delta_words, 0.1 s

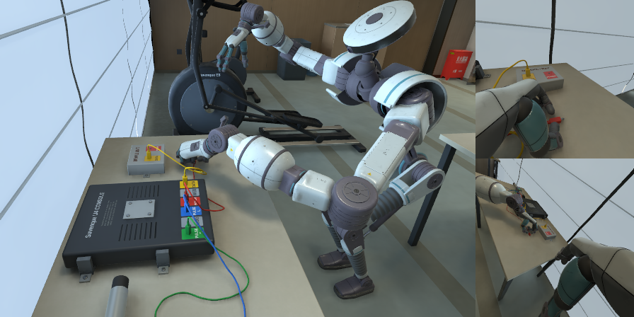R 2 346 1528, 0 100 0, -73 0 -68, 119, tips 21 -14 152, 30 130 154, 6 130 154. L -141 625 1111, -1 82 58, 100 -1 3, 9, tips 24 -37 133, 26 -79 135, 9 -54 93. Base. Camera 635, 2 48 88, 100 -5 0

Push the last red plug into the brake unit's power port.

R right 0t500500500i500500500m500500500 L down 8 away 3 tipaway 0 open 1t500500500i500500500m500500500 B500500500
